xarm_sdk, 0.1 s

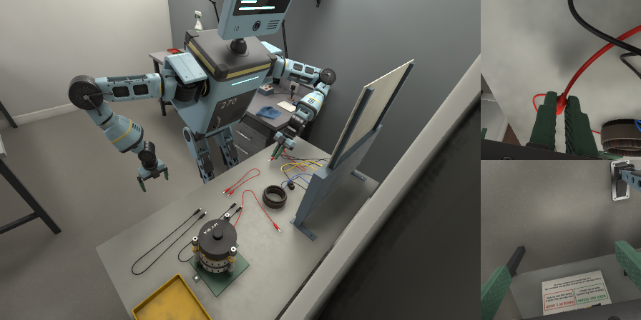R 30 -447 716, -1 2 -100, 0 100 2, 110. L 337 91 814, -4 -56 -82, 100 -8 1, 10. Base. Camera 810 -713 1563, -50 56 -66, 69 72 9
right.set_servo_cartesian([30.0, -446.9, 715.7, 178.8, -0.4, -179.9])
right.set_gripper_position(850)
left.set_servo_cartesian([337.2, 91.2, 814.1, 179.4, 34.5, 85.0])
left.set_gripper_position(81)
base.move(0.0, 0.0, 0.0)

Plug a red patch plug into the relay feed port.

right.set_servo_cartesian([29.7, -446.7, 715.8, 178.8, -0.4, -179.9])
left.set_servo_cartesian([346.0, 130.0, 860.2, 179.4, 34.5, 95.3])
left.set_gripper_position(0)
base.move(-0.1, 0.0, 0.0)
